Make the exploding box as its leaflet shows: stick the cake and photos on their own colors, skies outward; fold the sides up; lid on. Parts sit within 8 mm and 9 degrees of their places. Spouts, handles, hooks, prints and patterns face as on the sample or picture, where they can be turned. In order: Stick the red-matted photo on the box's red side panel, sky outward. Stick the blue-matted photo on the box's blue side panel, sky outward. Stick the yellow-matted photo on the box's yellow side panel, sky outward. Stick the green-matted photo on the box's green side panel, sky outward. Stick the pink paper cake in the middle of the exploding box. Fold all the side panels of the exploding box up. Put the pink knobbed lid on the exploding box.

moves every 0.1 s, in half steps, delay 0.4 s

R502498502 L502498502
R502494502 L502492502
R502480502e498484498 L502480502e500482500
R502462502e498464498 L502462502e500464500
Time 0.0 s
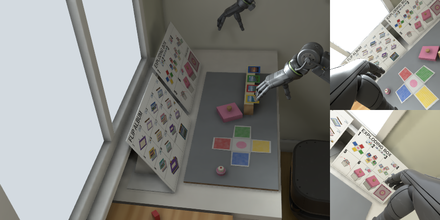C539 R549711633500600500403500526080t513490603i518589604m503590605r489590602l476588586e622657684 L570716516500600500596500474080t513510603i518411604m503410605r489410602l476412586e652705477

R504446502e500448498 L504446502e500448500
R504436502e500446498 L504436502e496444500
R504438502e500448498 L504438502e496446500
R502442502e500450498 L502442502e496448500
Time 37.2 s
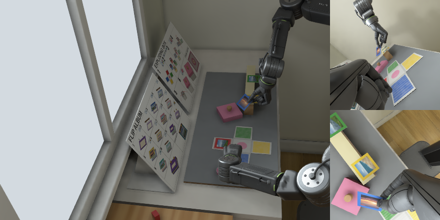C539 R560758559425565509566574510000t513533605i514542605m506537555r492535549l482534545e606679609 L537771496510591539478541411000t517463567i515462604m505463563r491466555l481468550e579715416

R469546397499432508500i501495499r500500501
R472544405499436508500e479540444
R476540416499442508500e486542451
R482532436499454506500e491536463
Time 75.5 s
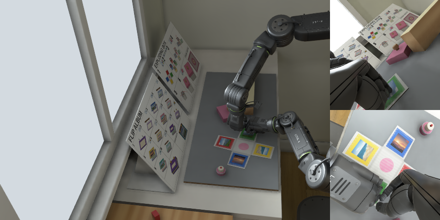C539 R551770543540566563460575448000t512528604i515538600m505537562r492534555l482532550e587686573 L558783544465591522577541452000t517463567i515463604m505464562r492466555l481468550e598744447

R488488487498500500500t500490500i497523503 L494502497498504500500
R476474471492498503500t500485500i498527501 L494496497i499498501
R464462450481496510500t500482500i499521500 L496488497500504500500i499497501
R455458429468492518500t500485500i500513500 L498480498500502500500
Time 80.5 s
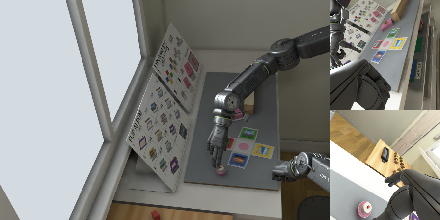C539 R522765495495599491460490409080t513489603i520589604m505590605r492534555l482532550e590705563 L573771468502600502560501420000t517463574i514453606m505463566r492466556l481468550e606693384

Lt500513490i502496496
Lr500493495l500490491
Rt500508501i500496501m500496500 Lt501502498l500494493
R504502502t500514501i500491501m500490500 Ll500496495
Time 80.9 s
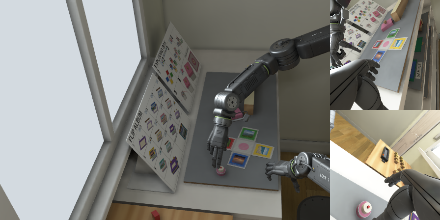C539 R522765495495599491460490409080t513489603i520589604m505590605r492534555l482532550e590705563 L573771468502600502560501420080t512523597i517392592m503397594r489403595l475417587e606693384

R504508502t500516501i500488501m500488500
R504512500500500498500t499513500i500488500m500488500
R504516500t499506500i500489500m500488500
R502524500t500504500i500501500m500499500
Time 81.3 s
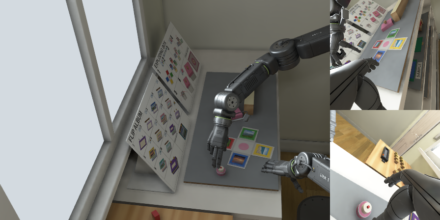C539 R522765495495599491460490409080t513493604i520587605m505588605r492534555l482532550e590705563 L573771468502600502560501420080t513531590i518390590m503389591r489389588l474396571e606693384

R502532502t500510500i500498500m500497500
R502538502t500503500i500497500m500497500
R504540502i500497500
R504542502i500496500m500496500
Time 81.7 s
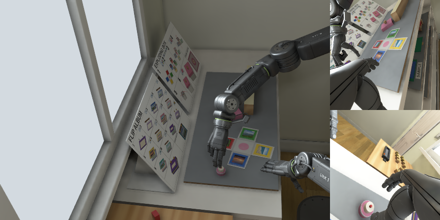C539 R522768495496599491460490409051t512508604i520572606m505572605r492534555l482532550e591706561 L573771468502600502560501420080t513531589i518390590m503389591r489389588l474394569e606693384

R504540502t500502500i500500499m500499500
R502536502t500499500
R502530500i500499500m500499500
R504518502i500498500
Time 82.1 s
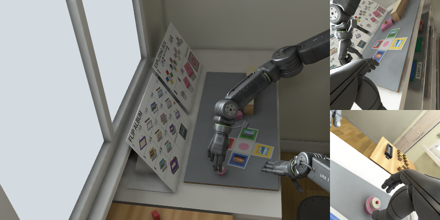C539 R522775495496599491460490409045t512512604i520571606m505570605r492534555l482532550e592710557 L573771468502600502560501420080t513531589i518390590m503389591r489389588l474394569e606693384

hold
hold
hold
hold
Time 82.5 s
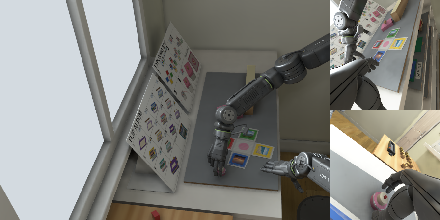C539 R522781495497599490460490409045t512511604i520569605m505569605r492534555l482532550e593713550 L573771468502600502560501420080t513531589i518390590m503389591r489389588l474394569e606693384

Rt500504500i500496500m500496500
Rt500505500i500495500m500495500
Rm500495500
Rt500504500i500496500m500495500
Rt500504500i500496500m500495500 L502498502
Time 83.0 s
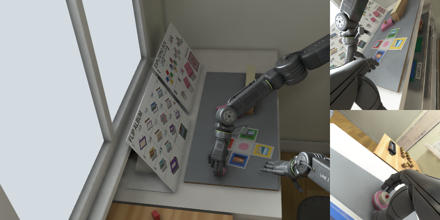C539 R522782495496599491460490409044t512511604i520568605m505568605r492534555l482532550e594713549 L573771468502600502560501420080t513531589i518390590m503389591r489389588l474394569e606693384

Rt500504500i500496500m500495500
Rt500504500i500496500m500495500
Rt500499500i500496500m501500500
Rt500503499i499500500m500498499
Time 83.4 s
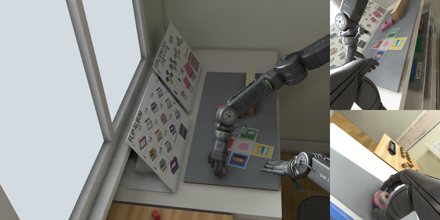C539 R522782495496599491460490409034t513516604i520563605m505562605r492534555l482532550e594713549 L573771468502600502560501420080t513531589i518390590m503389591r489389588l474394569e606693384

Rt501507499i499499500m500497499r500500498l500501498
Rm500496499l501500498
Ri500498500r500500497
Rt500506499i500497499l500500498
Rr500500498l500500498
Rr500500498
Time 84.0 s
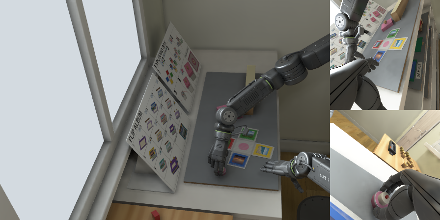C539 R522782495496599491460490409029t513518604i520560605m505559605r492534555l482533550e594713549 L573771468502600502560501420080t513531589i518390590m503389591r489389588l474394569e606693384

hold
hold
hold
Ri500498500r499501499l500501499
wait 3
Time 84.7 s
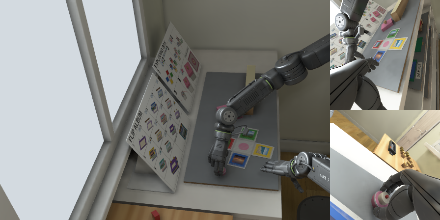C539 R522782495496599491460490409028t513518605i520560605m505559606r492534550l482534545e594713549 L573771468502600502560501420080t513531589i518390590m503389591r489389588l474394569e606693384

R502492502
R500478502
R499460506
R504454516
R518458530e496484581
R545472555e507486620
R574486580e524490648
R597496599e541490658
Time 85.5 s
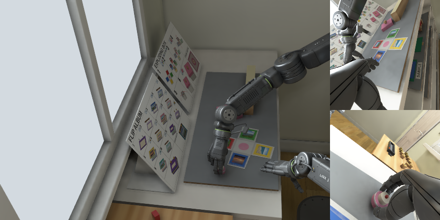C539 R522779495496599491460490409028t513518605i520560605m505559606r491534550l482534545e593712552 L573771468502600503560501420080t513531589i518390590m503389591r489389588l474394569e606693384

R604500606498500498500e557488650
R597504599e560490626
R583508585e558494598
R562510563
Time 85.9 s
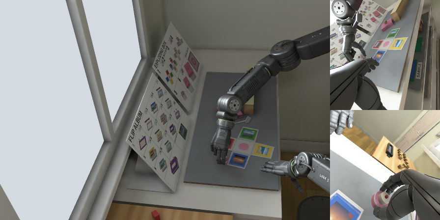C539 R527773503495600491460490409028t513518605i520560605m505559606r491534550l482534545e593709571 L573771468502600503560501420080t513531589i518390590m503389591r489389588l474394569e606693384

R542508543
R523506523
hold
R504500503
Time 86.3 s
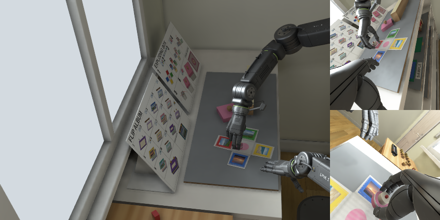C539 R543774521495599490460489409028t513518605i520560605m505559606r491534550l482534545e603707595 L573771468502600502560501420080t513531589i518390590m503389591r489389588l474394569e606693384

hold
hold
hold
R502514500
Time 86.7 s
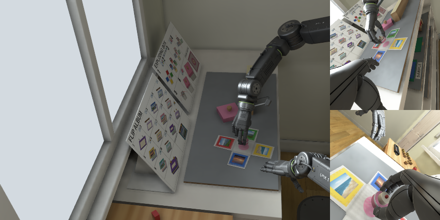C539 R548775526496599490460489409028t513518605i520560605m505559606r491534550l482534545e607707601 L573771468502600502560501420080t513531589i518390590m503389591r489389588l474394569e606693384

R502528500
R502534500500500502500
R502530502
R502518502
R502508500502500500500
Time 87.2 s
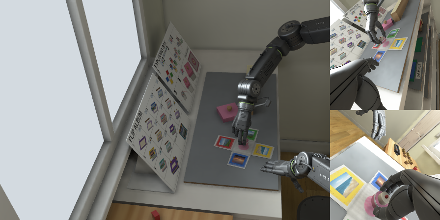C539 R548777526496599490460490409028t513518605i520560605m505559606r491534550l482534545e607708600 L573771468502600502560501420080t513531589i518390590m503389591r489389588l474394569e606693384

R500494496513498494500
R499486492527498489500
R497480488544498481500e436442451
R494476485559496475500e422432423
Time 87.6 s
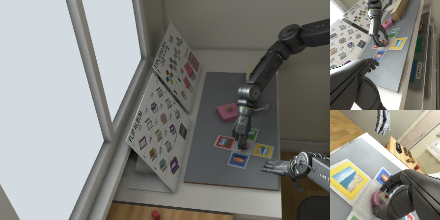C539 R548781526496599490460489409028t513518605i520560605m505559606r491534550l482534545e608711599 L573771468502600502560501420080t513531589i518390590m503389591r489389588l474394569e606693384

R494476485569496471500
R494480485569494471500
R496484486558494477500
R501488488544492483500
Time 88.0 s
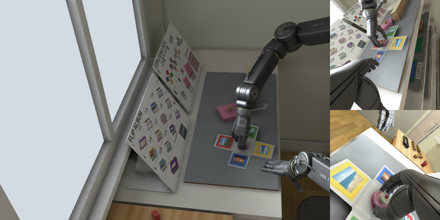C539 R548780525504600508461509408028t513518605i520560605m505559606r491534550l482534545e602706595 L573771468502600502560500420080t513531589i518390590m503389591r489389588l474394569e606693384

R503492492527492491500
R503496494510490497500
R504500500490492503500
R504502502473492509500
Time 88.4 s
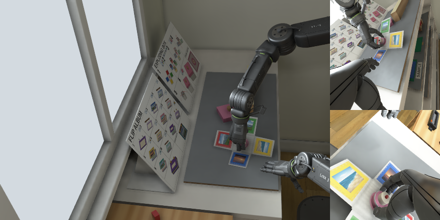C539 R547776524517588545469548418028t513518605i520560605m505559606r491534550l482534545e591697577 L573771468502600502560501420080t513531589i518390590m503389591r489389588l474394569e606693384

R507506507456492516500
R507510511442492519500e544532593
R508516515432494520500e560550597
R508516515428496521500t501506499e571566588
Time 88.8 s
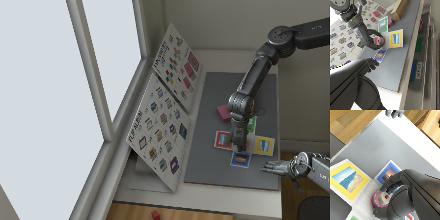C539 R547776523516585550474552419028t513518605i520560605m505559606r491534550l482534545e589697571 L573771468502600503560501420080t513531589i518390590m503389591r489389588l474394569e606693384

R508512517424498521500e583584572
R506506515424498523500
R504496516422500524500
R502490516422502524500
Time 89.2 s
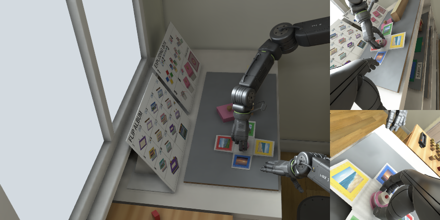C539 R548779523505598518474519405028t513518605i520560605m505559606r491534550l482534545e595702586 L573771468502600502560501420080t513531589i518390590m503389591r489389588l474394569e606693384

R502486514422502524500
R504488514426502521500
R503492510438502518500
R503494506453502514500
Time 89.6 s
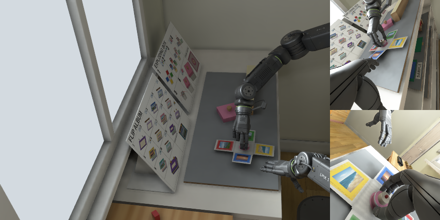C539 R548779524494596472477472407028t513518605i520560605m505559606r491534550l482534545e610717597 L573771468502600503560501420080t513531589i518390590m503389591r489389588l474394569e606693384

R502496502471502510500
R502498500488502503500
R502500500508500499500e495490513
R504508500527500491500
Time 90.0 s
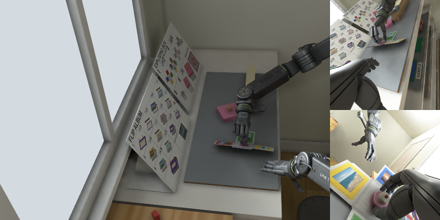C539 R548776524484576437481435427028t513518605i520560605m505559606r491534550l482534545e622732592 L573771468502600502560501420080t513531589i518390590m503389591r489389588l474394569e606693384

R500504498547500486500
R502508496560500483500
R501510494568500482500
R501512494568500482500
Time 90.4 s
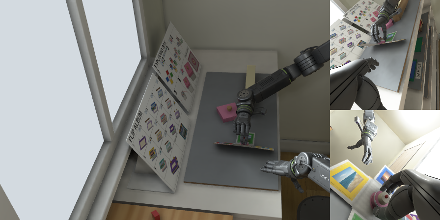C539 R548776524482572433482431430028t513518605i520560605m505559606r491534550l482534545e623734589 L573771468502600503560501420080t513531589i518390590m503389591r489389588l474394569e606693385

R500514498561500485500e430416501
R500512500547500488500e440432489
R500508502529500492500
R502504502
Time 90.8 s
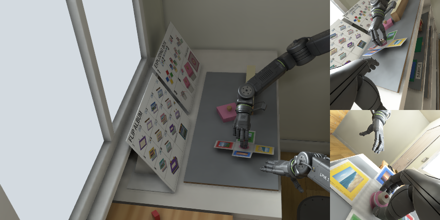C539 R548779524491593463477462410028t513518605i520560605m505559606r491534550l482534545e617725596 L573771468502600502560501420080t513531589i518390590m503389591r489389588l474394569e606693384

hold
hold
R502500500
hold
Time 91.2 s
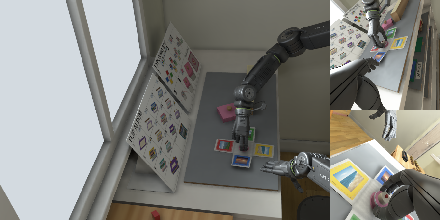C539 R548781524497599489475489404028t513518605i520560605m505559606r491534550l482534545e606713595 L573771468502600502560501420080t513531589i518390590m503389591r489389588l474394569e606693384

hold
Rt499504499
Rt500501500i500499500m500499500
Rt500499500i500501500m500501500
Rt500499500i500502500m500502500
Rt500498500i500503500m500503500
Rt500497500i500503500m500503500
Rt500494500i500506500m500507500r500500501l500500501
Rt500487500i500510500m500511500r500499502
Rt500484500i500510500m500510500r500499503l500500502
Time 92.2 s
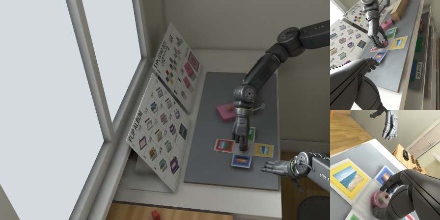C539 R548781524497599490475490404031t513517604i520561605m505560606r491534550l482534545e606712595 L573771468502600502560501420080t513531589i518390590m503389591r489389588l474394569e606693384

Rt499485499l500500502
Rt499488499l500500502
Rr500500502
Rl500500501
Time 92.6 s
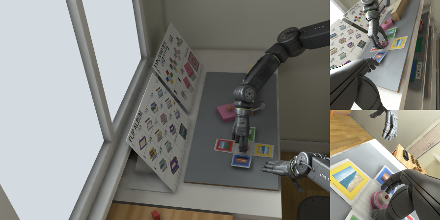C539 R548781524497599490475490404045t513511604i520569606m505569606r491534551l482534546e606712595 L573771468502600502560501420080t513531589i518390590m503389591r489389588l474394569e606693384

Rt499497500r500500502
R502498502t500498500l501500501
R502488502t500499500
R502476502t500501500
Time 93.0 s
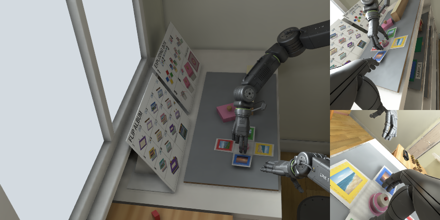C539 R548781524497599490475490404061t513500604i520574605m505573606r491533554l481534548e605712595 L573771468502600502560501420080t513531589i518390590m503389591r489389588l474394569e606693384

R502460502t500505500l500499501
R502450502t500506500
R502454502
R502462502
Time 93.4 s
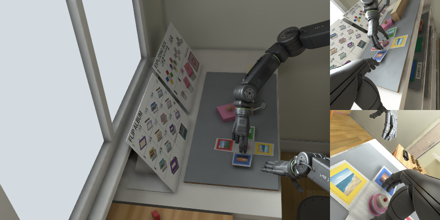C539 R548781524498599490475490404062t512499604i520574605m505573606r491533555l482534549e606712595 L573771468502600502560501420080t513531589i518390590m503389591r489389588l474394569e606693384

R502478500
hold
hold
hold
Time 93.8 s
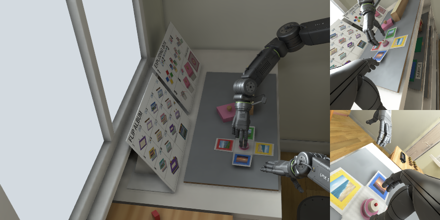C539 R548773524497599490475490404056t513504604i520574605m505573606r491533555l482533550e605708598 L573771468502600502560501420080t513531589i518390590m503389591r489389588l474394569e606693384

Ri497504500m498507500r500498501
Rt500501500m498508500r500501504
Ri498504500m498508500r500501504
Ri499504500m499508500r500501504
Rm500508499r500501504
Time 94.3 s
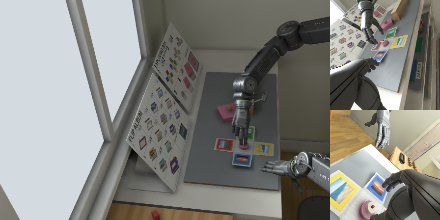C539 R548771524497599490475489404056t513505604i520574605m505573606r491533555l482533550e605707599 L573771468502600502560501420080t513531589i518390590m503389591r489389588l474394569e606693384

Ri500503500m500508499r500501504
Ri500503500m500507499r500501504
Ri500503499r499501504
Ri500504499m500504499r499502504
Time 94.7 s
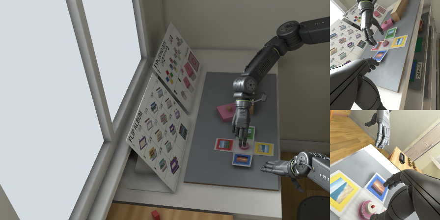C539 R548771524497599490475489404064t513505604i517579606m503584606r491534560l482533550e605707599 L573771468502600502560501420080t513531589i518390590m503389591r489389588l474394569e606693384

Rm500502500r500502504
Ri500501500r500502504
Ri500501500r500501503
Rr500500502
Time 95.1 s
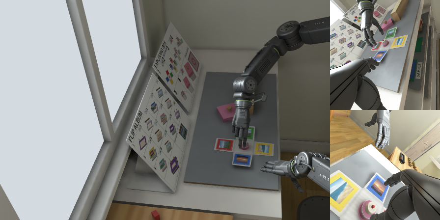C539 R548771524497599490475489404069t513505604i517583605m503592605r491535565l482533550e605707598 L573771468502600502560501420080t513531589i518390590m503389591r489389588l474394569e606693384

R504498503i500501500r500499502 L500500502
R508498515494502503500i500501500 L489502507500498500500
R512498531488502503500i500502500r500500502 L476506515500496500500
R521498554479502507500r500500502 L455508526500492500500
R527496573471502508500i500503499r500500502 L436514534498488500500
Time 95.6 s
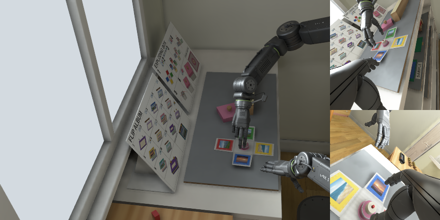C539 R548771524497599490475489404071t513506604i517586605m503594605r491537570l482533550e605707598 L573771468502600502560501420080t513531589i518390590m503389591r489389588l474394569e606693384

R533496591465502510500i501504498r500500502e587536556 L420518542498484500500
R536500598463502511500r500500502 L417524544498484500500e452556550
R531514585467502510500r500500502 L434538536500488500500
R524528564475502509500r500500502 L457550525500492500500
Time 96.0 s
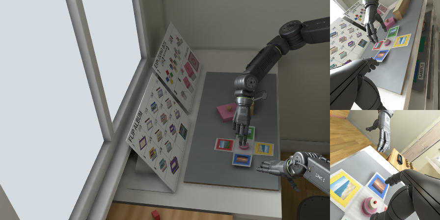C539 R549771529496599484475483405073t513506604i518588604m503594605r491536572l482533550e610709603 L568772470503600503561500421080t513531589i518390590m503389591r489389588l474394569e604696386

R515536537485502506500r500500502 L482552514
R508534515r500500502 L495542507
R504522503498500500500r500500502 L500524502
Rr500500502 L502510500
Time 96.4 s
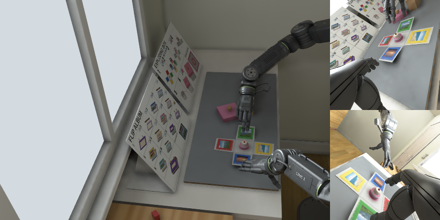C539 R554771544490593464475463411073t513506604i518589604m503594605r491536575l482533550e625715612 L555776477503600502568499427080t513531589i518390590m503389591r489389588l474394569e596706394

R502502500r500500502
Rr500500502
Rr500500502
Rr500500502
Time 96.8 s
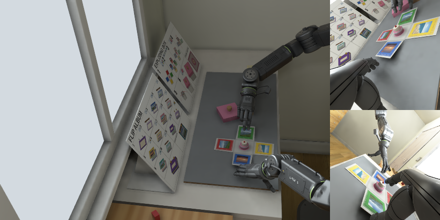C539 R556777548487590458475456414073t513506604i518589604m503594605r491536577l482533550e629720610 L552784479503600502569499428080t513531589i518390590m503389591r489389588l474394569e595711397

Rr500500502
Rr500500502
R500500500r500501502 L500498498
Rr500501502
Rr500501502
Rr500500502
Rr500500502
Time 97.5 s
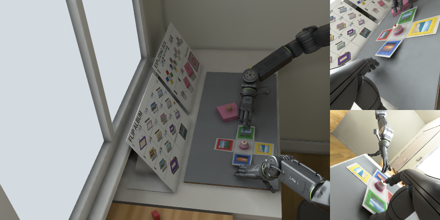C539 R556777548488590458475456414073t513506604i518589604m503594605r491536582l482533550e629720610 L552784479503600502569499428080t513531589i518390590m503389591r489389588l474394569e595711398

Rr500500502
R500502500500498500500r500501502 L507502505500498502500
R498508500500496498500r500501502 L514508514500494502500
R498510498500494498500i500503499r500501502 L517512524500492502500
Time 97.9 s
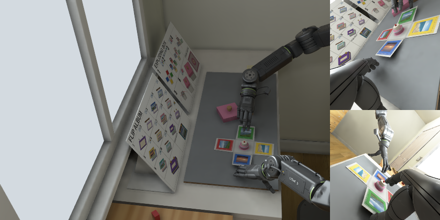C539 R555777548488590458475456414073t513506604i518589604m503594605r491537585l482533550e629721610 L552784478503600502569499428080t513531589i518390590m503389591r489389588l474394569e595711397

R497506494r500501502 L516510528
R499502492r500501502 L511504525
R499500490r500501502 L508498515
R499498490r500501502 L505496509502500500500
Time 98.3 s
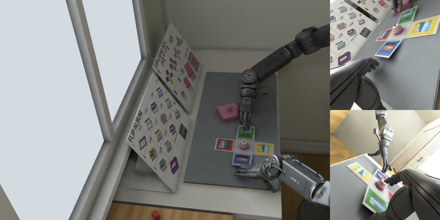C539 R555778548489590458476456413073t513506604i518590604m503594605r491538587l482533550e628721609 L553785480502600502571500429080t513531589i518390590m503389591r489389588l474394569e595712398

R499494490r500501502 L503494506502500498500
R499488490r500501502 L505490509509498493500
R499482488r500501502 L508484513516496484500
R498474484r500501502 L511476521527488475500
